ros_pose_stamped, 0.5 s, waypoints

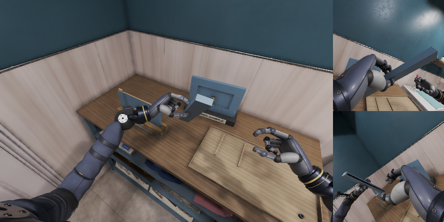R 463 -175 289, 7 99 -8, 94 -4 35, 36, tips 15 21 124, 23 72 126, 6 72 125, -10 40 66, -22 39 60. L 516 59 315, 1 -98 -21, -86 10 -50, 14, tips 15 -32 124, 24 -60 125, 6 -61 125, -10 -43 56, -22 -42 51. Base. Head 16 43. Camera 130 23 666, 70 20 -68, 28 -96 0
right_pose: {position: {x: 0.4630, y: -0.1753, z: 0.2889}, orientation: {x: -0.439, y: -0.588, z: -0.571, w: 0.367}}
right_gripper: {position: 0.0358}
right_thumb: {thumb_x: 0.0151, thumb_y: 0.0214, thumb_z: 0.1243}
right_index: {index_x: 0.0234, index_y: 0.0722, index_z: 0.1256}
right_middle: {middle_x: 0.0063, middle_y: 0.0722, middle_z: 0.1249}
right_ring: {ring_x: -0.0098, ring_y: 0.0403, ring_z: 0.0661}
right_little: {little_x: -0.0215, little_y: 0.0388, little_z: 0.0596}
left_pose: {position: {x: 0.5162, y: 0.0585, z: 0.3147}, orientation: {x: 0.389, y: -0.673, z: 0.548, w: 0.309}}
left_gripper: {position: 0.0137}
left_thumb: {thumb_x: 0.0149, thumb_y: -0.0316, thumb_z: 0.1241}
left_index: {index_x: 0.0241, index_y: -0.0601, index_z: 0.1255}
left_middle: {middle_x: 0.0062, middle_y: -0.0606, middle_z: 0.1251}
left_ring: {ring_x: -0.0100, ring_y: -0.0430, ring_z: 0.0559}
left_little: {little_x: -0.0218, little_y: -0.0417, little_z: 0.0509}
base: {forward: 0.0000, left: 0.0000, turn_left: 0.000}
head: {pan: 0.281, tilt: 0.752}

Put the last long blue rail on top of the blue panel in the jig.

right_pose: {position: {x: 0.4220, y: -0.2890, z: 0.2663}, orientation: {x: -0.528, y: -0.555, z: -0.519, w: 0.380}}
right_gripper: {position: 0.0356}
right_thumb: {thumb_x: 0.0152, thumb_y: 0.0213, thumb_z: 0.1243}
right_index: {index_x: 0.0232, index_y: 0.0719, index_z: 0.1256}
right_middle: {middle_x: 0.0062, middle_y: 0.0722, middle_z: 0.1249}
right_ring: {ring_x: -0.0098, ring_y: 0.0405, ring_z: 0.0662}
right_little: {little_x: -0.0215, little_y: 0.0386, little_z: 0.0588}
left_pose: {position: {x: 0.5462, y: 0.1235, z: 0.3244}, orientation: {x: 0.469, y: -0.746, z: 0.414, w: 0.227}}
left_gripper: {position: 0.0001}
left_thumb: {thumb_x: 0.0173, thumb_y: -0.0514, thumb_z: 0.1173}
left_index: {index_x: 0.0223, index_y: -0.0498, index_z: 0.1221}
left_middle: {middle_x: 0.0056, middle_y: -0.0510, middle_z: 0.1208}
left_ring: {ring_x: -0.0101, ring_y: -0.0432, ring_z: 0.0558}
left_little: {little_x: -0.0211, little_y: -0.0409, little_z: 0.0517}
